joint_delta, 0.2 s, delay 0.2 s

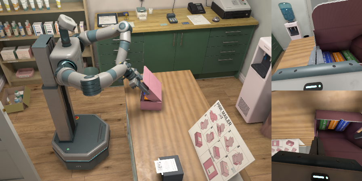R joints 125 51 -123 126 -116 67 90, 644 -285 154, 63 -6 -77, 15 99 4, 2. L joints 112 -5 -129 115 29 -88 139, 672 -77 111, 95 -7 -30, -6 -100 3, 2. Torso joints 631. Base. Camera 568 -1521 1192, -1 77 -63, 100 0 -1

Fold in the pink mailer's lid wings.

R500500501498502499498540 L500502503500506505499498 B500500500
